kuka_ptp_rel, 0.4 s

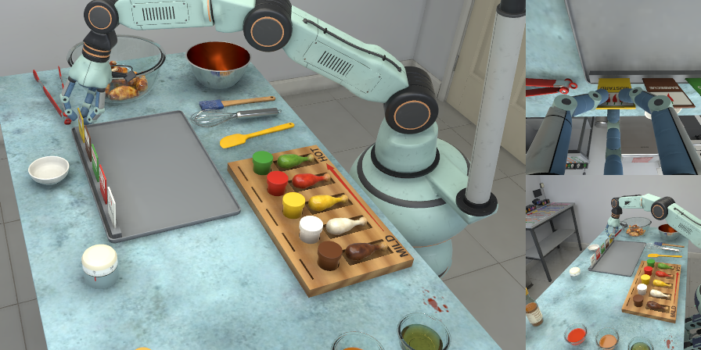R joints 27 48 41 14 66 -90, 654 -296 74, 30 1 -95, 48 86 16, 17, tips 0 -16 146, 14 8 146, -14 8 147. Torso joints 216. Base. Camera 822 978 871, -36 -71 -61, -91 41 7

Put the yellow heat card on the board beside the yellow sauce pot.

PTP_REL {A1 0.00, A2 0.12, A3 -0.19, A4 0.00, A5 0.07, A6 0.01}
GRIP(0.0)
SET_thumb({thumb_x 0.0, thumb_y 4.6, thumb_z 0.0})
SET_index({index_x -4.1, index_y -1.9, index_z 0.1})
SET_middle({middle_x 5.2, middle_y -1.9, middle_z 0.1})
